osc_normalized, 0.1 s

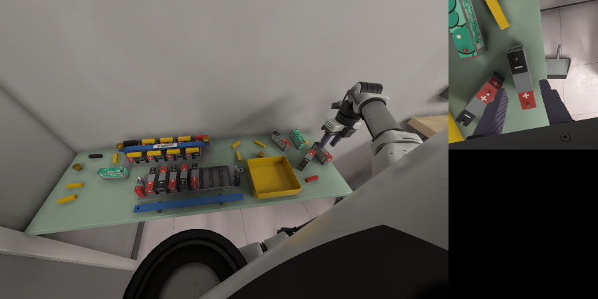R 421 -626 87, -1 1 -100, -30 -95 0, 44. Base. Head -28 48. Camera 239 -37 544, 59 -31 -75, -47 -88 0

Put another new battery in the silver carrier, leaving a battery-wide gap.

[0.000, 0.000, -0.016, 0.000, 0.000, 0.000, 0.21, 0.000, 0.000, 0.000, 0.000, 0.000]
